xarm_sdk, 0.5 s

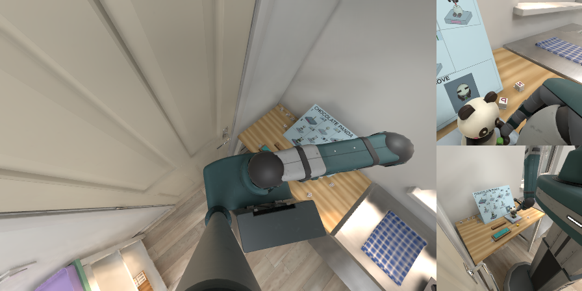R 84 -428 106, 45 -28 -85, -62 -78 -7, 7, tips 15 31 125, 15 62 126, 6 44 74. Base. Camera -5 163 1027, 36 -6 -93, -17 -98 0
arm.set_servo_cartesian([84.0, -427.6, 105.9, -175.4, -31.7, -41.2])
arm.set_gripper_position(65)
arm.move_thumb(14.8, 30.7, 124.7)
arm.move_index(15.2, 62.2, 126.0)
arm.move_middle(6.4, 43.7, 73.6)
base.move(0.0, 0.0, 0.0)

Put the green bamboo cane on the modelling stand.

arm.set_servo_cartesian([77.1, -423.8, 128.6, -175.4, -31.6, -42.0])
arm.set_gripper_position(61)
arm.move_thumb(14.7, 31.6, 124.5)
arm.move_index(14.9, 62.4, 125.9)
arm.move_middle(6.3, 43.8, 74.3)
base.move(0.1, 0.0, 0.0)
